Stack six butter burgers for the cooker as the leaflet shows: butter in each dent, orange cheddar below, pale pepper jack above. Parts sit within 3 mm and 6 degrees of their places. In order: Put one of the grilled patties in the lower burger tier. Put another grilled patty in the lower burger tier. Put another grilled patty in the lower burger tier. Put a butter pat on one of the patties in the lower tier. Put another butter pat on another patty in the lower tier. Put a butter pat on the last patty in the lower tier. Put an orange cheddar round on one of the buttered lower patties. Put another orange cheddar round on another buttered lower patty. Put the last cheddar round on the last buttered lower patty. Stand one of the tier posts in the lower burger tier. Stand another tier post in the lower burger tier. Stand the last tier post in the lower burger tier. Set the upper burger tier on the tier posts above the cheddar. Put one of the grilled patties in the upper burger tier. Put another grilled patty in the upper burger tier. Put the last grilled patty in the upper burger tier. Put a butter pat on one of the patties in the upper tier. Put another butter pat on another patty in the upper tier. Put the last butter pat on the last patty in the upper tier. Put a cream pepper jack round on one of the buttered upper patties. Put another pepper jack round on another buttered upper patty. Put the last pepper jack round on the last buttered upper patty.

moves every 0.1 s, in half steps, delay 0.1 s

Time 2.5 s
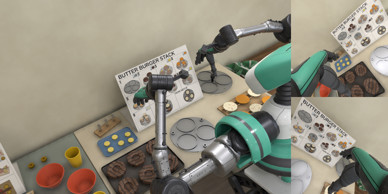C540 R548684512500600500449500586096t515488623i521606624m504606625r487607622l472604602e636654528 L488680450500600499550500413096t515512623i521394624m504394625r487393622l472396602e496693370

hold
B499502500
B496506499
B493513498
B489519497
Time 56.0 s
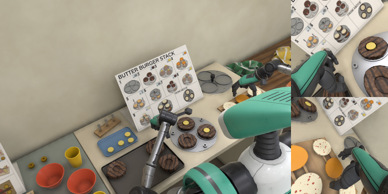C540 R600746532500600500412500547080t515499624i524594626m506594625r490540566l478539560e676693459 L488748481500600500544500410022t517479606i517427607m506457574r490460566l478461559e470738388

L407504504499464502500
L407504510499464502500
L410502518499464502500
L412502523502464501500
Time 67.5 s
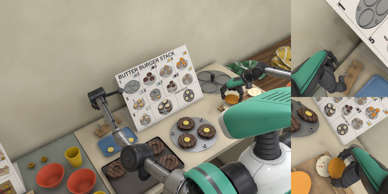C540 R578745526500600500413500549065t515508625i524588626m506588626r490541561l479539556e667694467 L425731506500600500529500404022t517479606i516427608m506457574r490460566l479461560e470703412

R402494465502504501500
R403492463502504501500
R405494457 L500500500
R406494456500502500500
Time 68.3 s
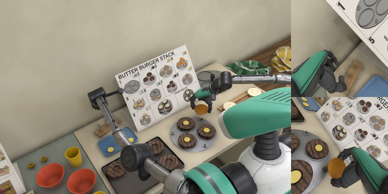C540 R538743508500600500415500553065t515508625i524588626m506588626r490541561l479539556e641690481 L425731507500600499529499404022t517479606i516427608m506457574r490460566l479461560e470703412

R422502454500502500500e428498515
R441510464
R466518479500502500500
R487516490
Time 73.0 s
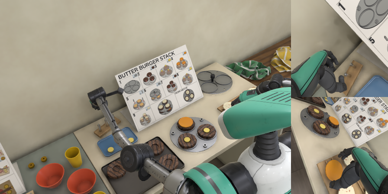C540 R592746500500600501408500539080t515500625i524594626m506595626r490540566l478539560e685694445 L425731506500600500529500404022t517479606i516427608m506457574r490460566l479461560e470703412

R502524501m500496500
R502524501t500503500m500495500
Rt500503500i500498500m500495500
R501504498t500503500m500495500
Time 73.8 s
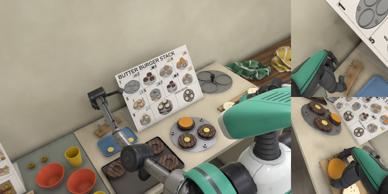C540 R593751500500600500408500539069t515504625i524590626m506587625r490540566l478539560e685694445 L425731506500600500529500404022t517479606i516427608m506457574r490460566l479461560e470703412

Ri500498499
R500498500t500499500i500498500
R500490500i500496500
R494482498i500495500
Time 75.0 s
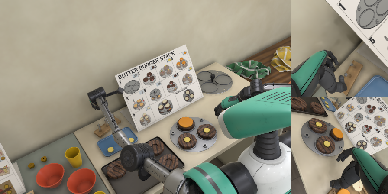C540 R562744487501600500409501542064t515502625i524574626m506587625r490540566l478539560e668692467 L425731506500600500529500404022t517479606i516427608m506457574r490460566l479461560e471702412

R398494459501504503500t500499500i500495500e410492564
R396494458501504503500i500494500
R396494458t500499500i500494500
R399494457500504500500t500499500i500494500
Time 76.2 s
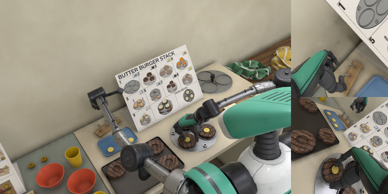C540 R520747470500600500412500547057t515498625i524553626m506587625r490540566l478539560e624692484 L425731506500600500529500404022t517479606i516427608m506457574r490460566l479461560e470703412

R500500500t500503500i500498500m500495501r500500501l501500500
Rt500503500
Rt500503499m500495500l500500501
Rt500503500m500495500
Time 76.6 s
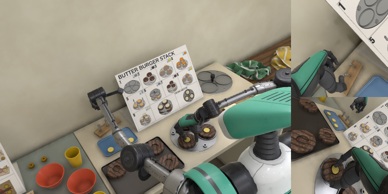C540 R520747470500600500412500547050t515502625i524551626m506582626r491540566l479539560e624692484 L425731506500600500529500404022t517479606i516427608m506457574r490460566l479461560e470703412

Rt500505500m500495500
Rt500506500m500495500
Rt500506500m500495500
Rt500506500m500495500
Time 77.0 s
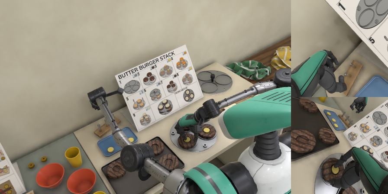C540 R520747470500600500412500547040t515508624i524551626m506576625r491540566l479539560e624692484 L425731506500600500529500404022t517479606i516427608m506457574r490460566l479461560e470703412

Rt500508500m500495500
Rt500508500m500495500
Rt500508500m500495500
Rt500507500m500495500
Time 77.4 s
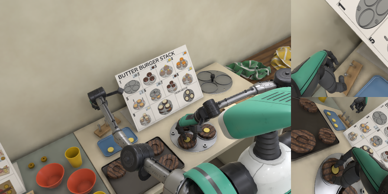C540 R520747470500600500412500547026t515518625i524551626m506568625r491540566l479539560e624692484 L425731506500600500529500404022t517479606i516427608m506457574r490460566l479461560e470703412

Rt500507500m500495500
Rt500507500m500495500
Rt500507500m500495500
Rt500507500m500495500
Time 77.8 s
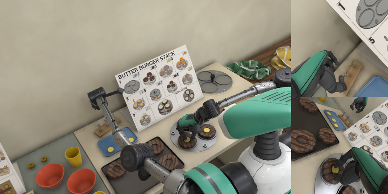C540 R520747470500600500412500547015t515527625i524551626m506562626r491540566l479539560e624692484 L425731506500600500529500404022t517479606i516427608m506457574r490460566l479461560e470703412

Rt500507500m500495500
Rt500506500m500495500
Rt500506500m500494500
Ri500501500m500497500
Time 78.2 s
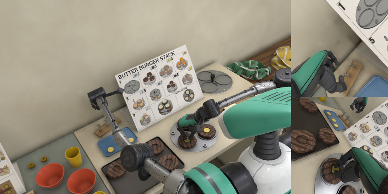C540 R520747470500600500412500547005t516534625i524551626m506556626r491540566l479539560e624692484 L425731506500600500529500404022t517479606i516427608m506457574r490460566l479461560e470703412

R504494502t499496500i499507499m500507500
R511488505t499489500i501517500m500514500
R527484509500502500500t500484500i501520501m500517500
R545484517t500483500i500520501m500518500
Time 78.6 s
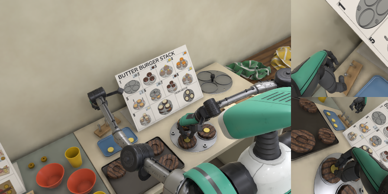C540 R522745471500600500412500547020t515529625i524562625m506565626r491540566l479539560e627691484 L425731506500600500529500404022t517479606i516427608m506457574r490460566l479461560e470703412

R560488523500502500500t500483500i500519500m500518500
R571494528500502500500t500482499i500519499m500518499
R577498528t500484499i500517499m500515499e584496477
R579498529498502499500e584494471
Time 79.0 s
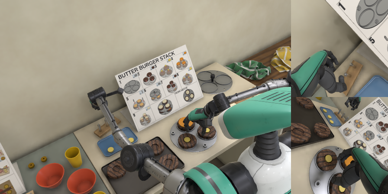C540 R535744476499600500413499549066t515507624i524587626m506588625r491540566l479539560e643691481 L425731507500600500529500404022t517479606i516427608m506457574r490460566l479461560e470703412

R578496531500504500500t500495500m500504500
R578498531i500501500
R578498531499502497500
R578498531499502497500
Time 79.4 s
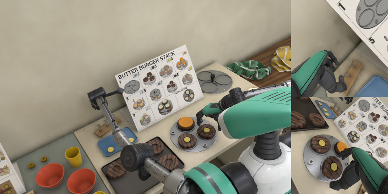C540 R551743483499600500414499550080t515499624i524594625m506594625r491540567l479539560e661691472 L425731506500600500529500404022t517479606i516427608m506457574r490460566l479461560e470702412

R578498531500504500500
R579496529
R579496529
R579498529498502499500
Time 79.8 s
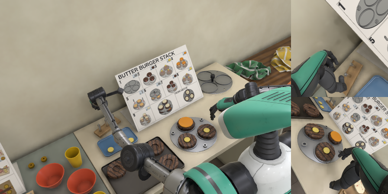C540 R568742489499600500415499552080t515499624i524594625m506594625r491540566l479539560e675693460 L425731506500600500529500404022t517479606i516427608m506457574r490460566l479461560e470702412

R578500531499504497500
R578498531
R573502529500502500500
R563506525500502500500
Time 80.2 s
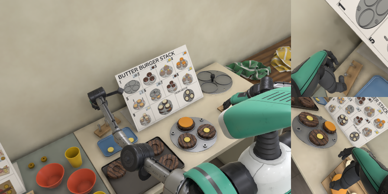C540 R585742496500600500416500554080t515499624i524594625m506594625r491540566l479539560e684693448 L425731507500600500529500404022t517479606i516427608m506457574r490460566l479461560e470702412

R547512518
R528516510
R514516504
R506508502
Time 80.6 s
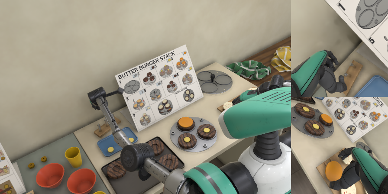C540 R593745499500600500416500554080t515499624i524594625m506594625r491540567l479539560e686693443 L425731506500600500529500404022t517479606i516427608m506457574r490460566l479461560e470702412

hold
hold
hold
hold
R498510499t500504500i500496500m500496500
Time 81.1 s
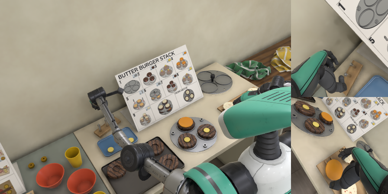C540 R593746500500600500416500554080t515499624i524594625m506594625r491540566l479539560e686693443 L425731506500600500529500404022t517479606i516427608m506457574r490460566l479461560e470702412

R498520499t500506500i500495500m500495500
R500524500t500506500i500495500m500495500
R500522500t500506500i500495500m500495500
R501514498t500505500i500495500m500495500
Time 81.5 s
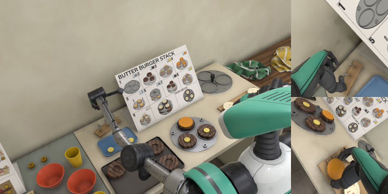C540 R593750500500600500416500554067t515506624i524588625m506588625r491540567l479539560e686693444 L425731506500600500529500404022t517479606i516427608m506457574r490460566l479461560e470702412

Rt500505500i500495500m500495500
Rt500503500i500499500m500499500r500500499
Rt500505500i500498500m500499500r500500497l500500498
hold
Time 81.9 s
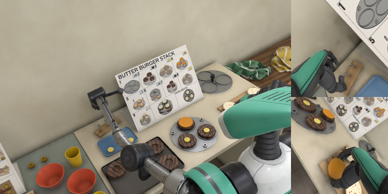C540 R593751500500600500416500554065t515507624i524587625m506587625r491540565l479539559e686694444 L425731506500600500529500404022t517479606i516427608m506457574r490460566l479461560e470702412

Rr500500497l500500497
hold
Rt501504500r499501498l500501498
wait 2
R499492502
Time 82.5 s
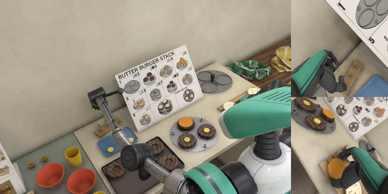C540 R593751500500600500416500554065t515507624i524587625m506587625r490541562l478540556e686694444 L425731506500600500529500404022t517479606i516427608m506457574r490460566l479461560e470702412

R496482500
R475476492
R451474481
R424478470
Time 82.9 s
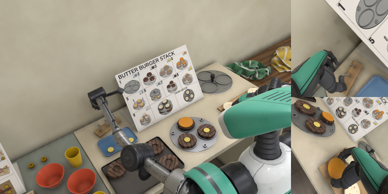C540 R588747498500600500416500554065t515507624i524587625m506587625r490541562l478540556e684693447 L425731506500600500529500404022t517479606i516427608m506457574r490460566l479461560e470702412

R405488462
R397494461e440496579
R395494460e429488580
R395492460
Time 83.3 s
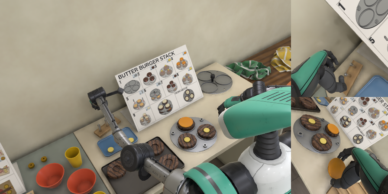C540 R565745489500600500416500554065t515507624i524587625m506587625r490541562l478540556e672692463 L425731507500600500529500404022t517479606i516427608m506457574r490460566l479461560e470702412

R396494458
R396494458
R396494458e392490559
R398494459e390488549
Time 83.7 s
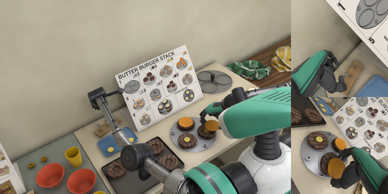C540 R546744481501600500416501554065t515507624i524587625m506587625r490541562l478540556e651691477 L425731507500600500529500404022t517479606i516427608m506457574r490460566l479461560e470702412

R398494459e388492539
R402500460e392498528
R410506462e397502517
R437516473501502503500e427506508
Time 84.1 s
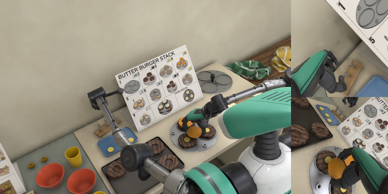C540 R525744472501600500416501554065t515507624i524587625m506587625r490541562l478540556e628690484 L425731507500600500529500404022t517479606i516427608m506457574r490460566l479461560e470702412

R467524486
R489518495
hold
hold
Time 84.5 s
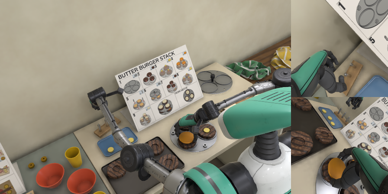C540 R520747470500600500416500555065t515507624i524587625m506587625r490541562l478540556e623691484 L425731507500600500529500404022t517479606i516427608m506457574r490460566l479461560e470703412

hold
R501504498t499503500i499499500r500500499
R503506499t500501500i500499500m500499500
Rt500499500i500501500m500501500r500500501
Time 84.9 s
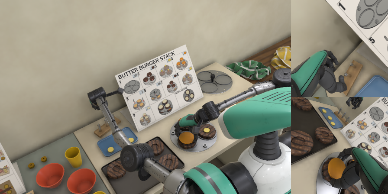C540 R521748470500600500416500555066t515507624i524587625m506587625r490541561l478540556e623692484 L425731506500600500529500404022t517479606i516427608m506457574r490460566l479461560e470703412

Rt500499500m500502500r500500501
Rt500498500i500502500m500503500
R500496500t500497500i500503500m500503500
R500488500t500494500i500506500m500505500l500500501
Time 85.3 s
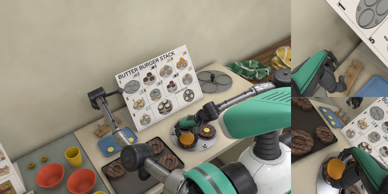C540 R521748470500600500416500555070t515504624i524589625m506590625r490540562l478540556e623692484 L425731506500600500529500404022t517479606i516427608m506457574r490460566l479461560e470703412

R502478501r500500502l500500502
R515470506l501499503
R533470514r500500502
R561478526500498500500r500500502l500500501
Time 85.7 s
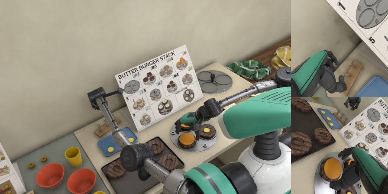C540 R524743472500600500416500555079t515500624i524594625m506594625r490540564l479539558e627690484 L425731506500600500529500404022t517479606i516427608m506457574r490460566l479461560e470703412

R583488540r500500502l500500501
R596496545498498499500e608498472
R598500546498498499500e607498463
R600500547500498500500
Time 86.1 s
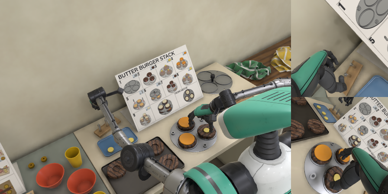C540 R545741482499600500416499553080t515499624i524594625m506594625r490540566l478539559e649689478 L425731507500600500529500404022t517479606i516427608m506457574r490460566l479461560e470702412

R600502547501498498500
R600500547499496497500
R600500547
R600500547500498500500
